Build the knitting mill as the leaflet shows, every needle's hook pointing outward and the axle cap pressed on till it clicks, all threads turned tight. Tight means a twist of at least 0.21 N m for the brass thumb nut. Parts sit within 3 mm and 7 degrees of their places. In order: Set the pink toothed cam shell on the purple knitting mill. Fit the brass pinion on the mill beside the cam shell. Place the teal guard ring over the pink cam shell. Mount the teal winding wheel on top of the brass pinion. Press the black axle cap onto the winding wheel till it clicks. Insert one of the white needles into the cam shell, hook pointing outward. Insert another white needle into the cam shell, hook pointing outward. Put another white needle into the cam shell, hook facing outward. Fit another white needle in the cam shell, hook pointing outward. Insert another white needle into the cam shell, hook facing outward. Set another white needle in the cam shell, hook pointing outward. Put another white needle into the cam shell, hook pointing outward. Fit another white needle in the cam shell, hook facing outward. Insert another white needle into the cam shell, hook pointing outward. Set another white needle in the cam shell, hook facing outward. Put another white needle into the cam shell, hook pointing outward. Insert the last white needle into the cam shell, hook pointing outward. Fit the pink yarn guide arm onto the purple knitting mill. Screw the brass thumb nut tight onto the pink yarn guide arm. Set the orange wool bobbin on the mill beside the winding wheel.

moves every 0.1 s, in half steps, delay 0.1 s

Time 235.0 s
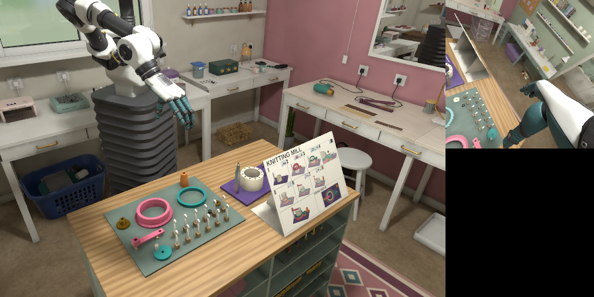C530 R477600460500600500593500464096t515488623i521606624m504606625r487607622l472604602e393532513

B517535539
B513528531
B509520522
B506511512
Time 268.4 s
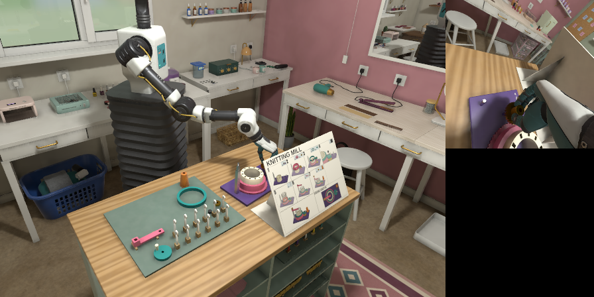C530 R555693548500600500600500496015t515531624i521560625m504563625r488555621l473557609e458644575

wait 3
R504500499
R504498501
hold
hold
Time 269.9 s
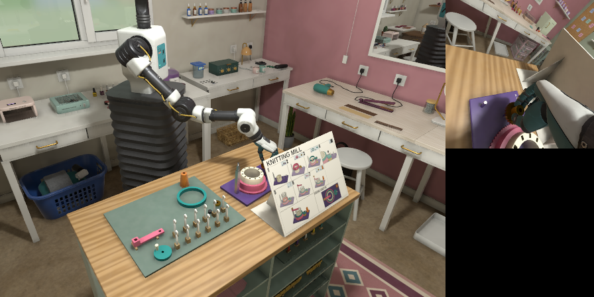C530 R555694549502600500600498496015t515531624i521560625m504563625r488555621l473557609e457645576

hold
hold
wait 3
Rt500514496m501494498
hold
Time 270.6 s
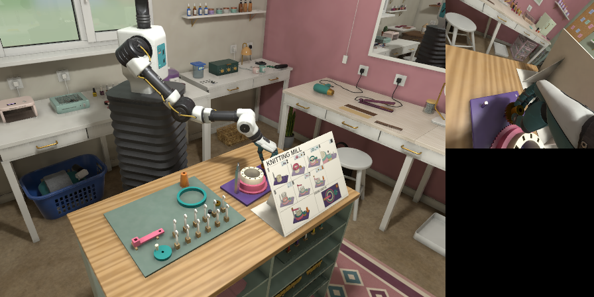C530 R555694549502600500600498496015t515531624i521560625m504563625r488555621l473557609e457645576

R503504497
R503508497
R501512497
R502512499
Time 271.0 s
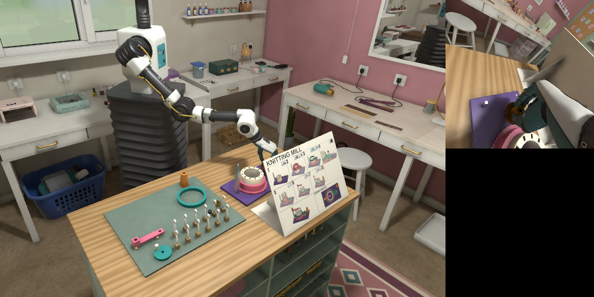C530 R555695549502600500600498496015t515531624i521560625m504563625r488555621l473557609e457645576

R502512499
R503512497
R503512497
R503512497
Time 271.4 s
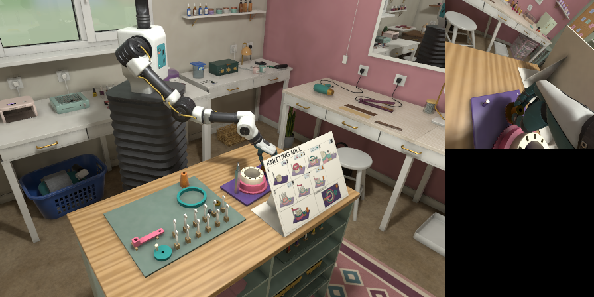C530 R555697549502600500600498496015t515531624i521560625m504563625r488555621l473557609e457645576

R501510497499500498500
R501510497
R501512497t502514496m500493497
R504512499
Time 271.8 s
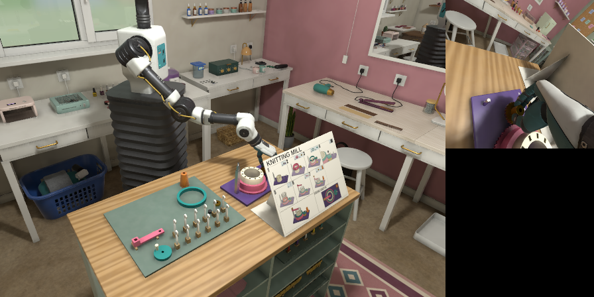C530 R555699549503600499600497496015t515531624i521560625m504563625r488555621l473557609e457645576

R503512497
R503512497
R501512497
R501512497
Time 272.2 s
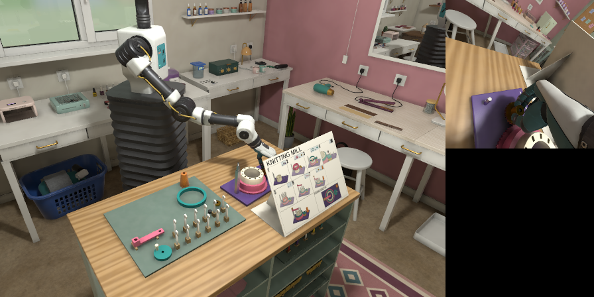C530 R555702549503600499600497496015t516531624i521560625m504562625r488555621l473557609e457644576

R501512497
R503512497
R503512497
R503510497
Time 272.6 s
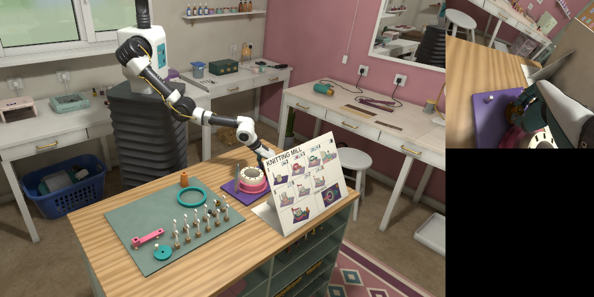C530 R555704549503600499600497496015t516531624i521560625m504562625r488555621l473557609e458644576

R501510497
R501512497
R503512497
R504512499
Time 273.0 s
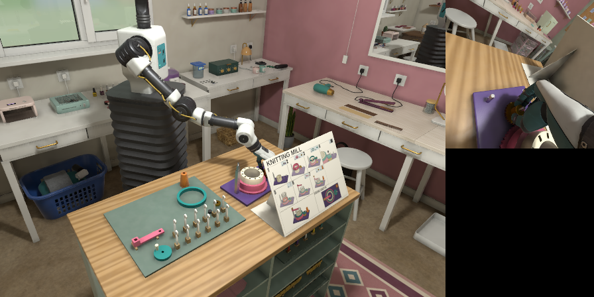C530 R555707549503600499600497496015t516531624i521560625m504562625r488555621l473557609e458644575

R504510499
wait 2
R501506497t500510497i500493498m500495498
Rt500503499i500498499m500498499
Rt500499500i500501500m500501500r500501500l500501500
Rt500497500i500503500m500503500r500504500l500504500
Rt500495500i500505500m500505500r500506500l500506500
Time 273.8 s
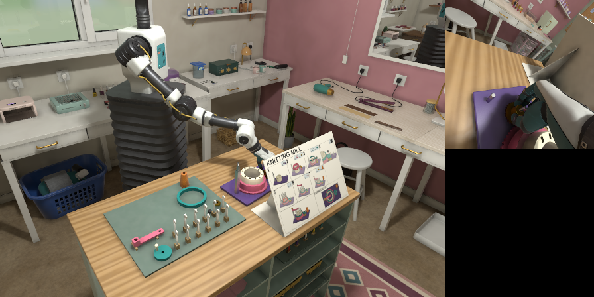C530 R555708549503600499600497496017t516530624i521561625m503563625r488556621l473557609e459643575

Rt500492500i499511500m501509500r500514500l500514500
Rt500495500i499509500m501507500r500512500
Ri500504500m500503500l500508500
R503500497l500503500
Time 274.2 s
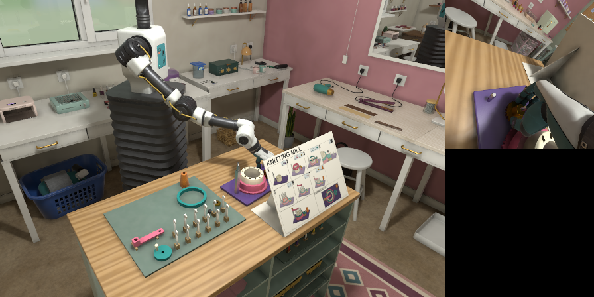C530 R555708549503600499600497496034t515523624i521571625m504572625r488570621l473571609e458643575

R503488497m500499500
R503472497
R503460497
R503454497
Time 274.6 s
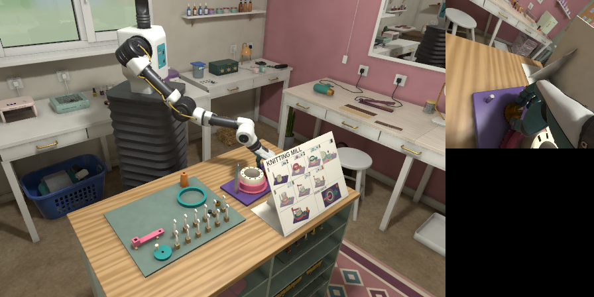C530 R555704549503600499600497496033t515522624i521571625m504571625r488571621l473573609e457644576

R503458497
R501468497
R501484497
hold
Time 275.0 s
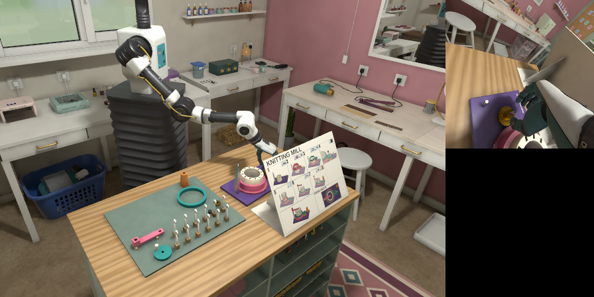C530 R555695549503600499600497496033t515522624i521571625m504571625r488571621l473573609e457645576

hold
R480500498t500494500i500507500m500506500r500507500l500507500
R453498497t500482500i500519500m500518500r500518500l500519499
R424496494500498500500t500471500i500529500m500527500r500529500l499526495
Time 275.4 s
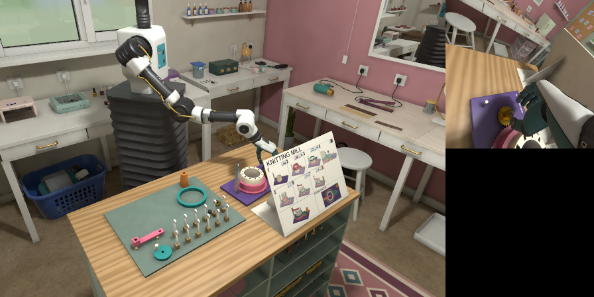C530 R552695549503600499600497496040t515519624i521575626m504575625r488575622l473578610e452649577

R406494489500496500500t500468496i500531495m500535496r500531497l499528488
R398496484501496502500t500470492i500531487m500534489r500536487l499529480
R396496478501496504500t500471485i500529482m500526486r500529484l498524479
R398498471501496504500t499479486
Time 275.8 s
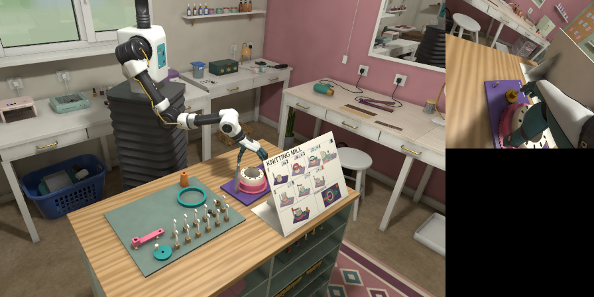C530 R531693547503600499600497499096t516480619i521615618m504617618r488618614l472615595e433660576

R400500466503496501500m500510492r500508493
R399502458503496501500
R402502453501496504500t500498497l499503496
R408504444501496504500
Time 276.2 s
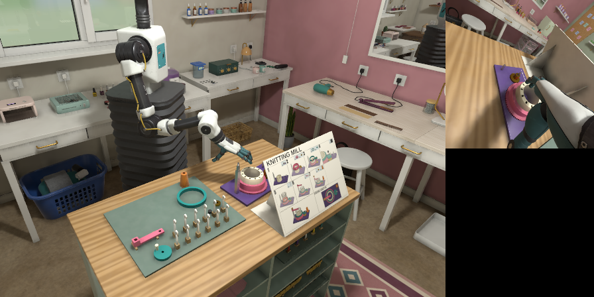C530 R511692541503600500600497501096t515464608i521630607m504629609r488630605l470622587e416664568

R410506437501496502500
R413508434501496502500
R418512430503496501500
R425516428503496501500
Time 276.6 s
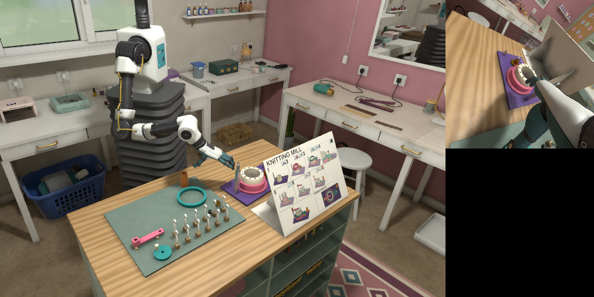C530 R491693529501600499600499504096t515463606i521630607m504630608r488631604l470623586e392658547

R431522426
R444528432501498502500
R455532441501498502500
R470538455501498502500
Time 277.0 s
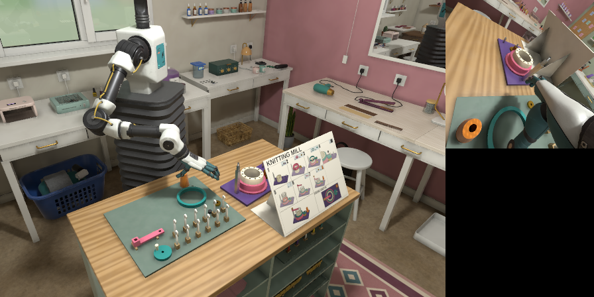C530 R475698512501600500600499507096t515463606i521630607m504630608r488631604l470623586e375636526

R481542468
R492536484
R499530490
R503518495
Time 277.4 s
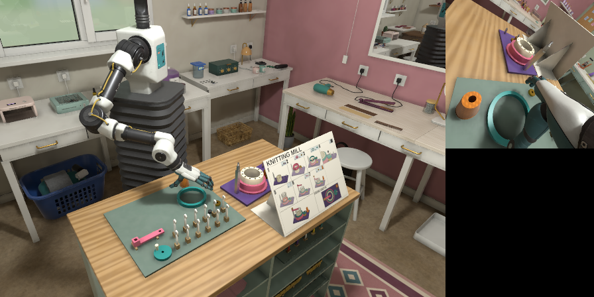C530 R471705508500600501600500507096t515463606i521630607m504630608r488631604l470623586e375637527

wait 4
R501504497
R501504496
hold
hold
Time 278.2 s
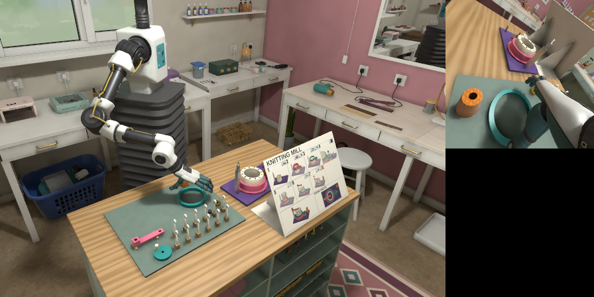C530 R470707507500600500600500507096t515463606i521630607m504630608r488631604l470623586e375639528

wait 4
R503522497
R503540497
R503540497497498499500
R503530497
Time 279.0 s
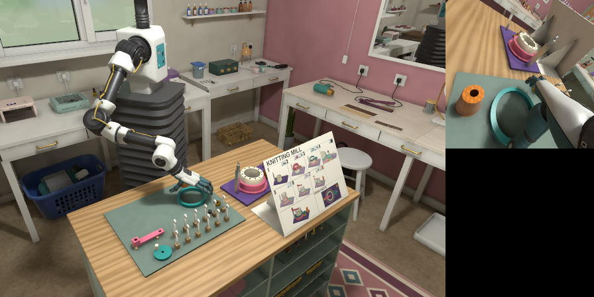C530 R471712507500600500600500507096t515463606i521630607m504630608r488631604l470623586e377643532

R501520497500500500500
hold
hold
hold
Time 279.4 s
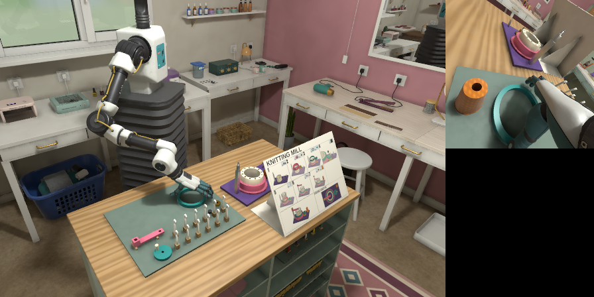C530 R471715507501600500600500508096t515463606i521630607m504630608r488631604l470623586e378645533

Rt500505505i500495505m500495505r500495505l502495506
hold
Ri500494505m500495504l501495505
Rt500503503i500493505m500495504r500495504l500495505
Rt500503502i500493505m500495504r500495504l500495505
